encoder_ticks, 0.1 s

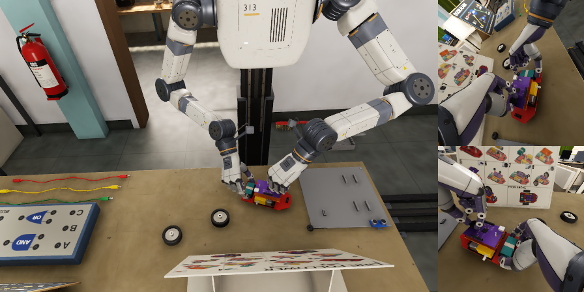R joints -15 24 -36 116 -15 -45 78, 380 -60 25, 17 51 -84, 96 -27 3, 33, tips 21 15 124, 16 81 125, 6 44 73, -10 40 65, -22 40 58. L joints 38 37 -73 110 47 -52 0, 412 31 69, -1 3 -100, -39 92 3, 0, tips 5 -37 124, 25 -56 125, 6 -45 70, -10 -41 62, -22 -40 56. Torso joints 837. Base. Camera 932 -108 771, -72 -5 -70, -1 100 -7
1875,2318,1640,3363,1882,1536,2933,33,21,15,124,16,81,125,6,44,73,-10,40,65,-22,40,58,2486,2472,1219,3295,2586,1454,2043,0,5,-37,124,25,-56,125,6,-45,70,-10,-41,62,-22,-40,56,837,0,0,2048

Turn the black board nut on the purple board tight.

1879,2319,1636,3349,1891,1534,2930,32,15,15,124,15,79,125,6,44,72,-10,40,65,-21,40,58,2488,2470,1219,3291,2590,1455,2040,2,1,-36,124,30,-59,125,6,-45,70,-10,-41,61,-21,-41,56,837,0,0,2048
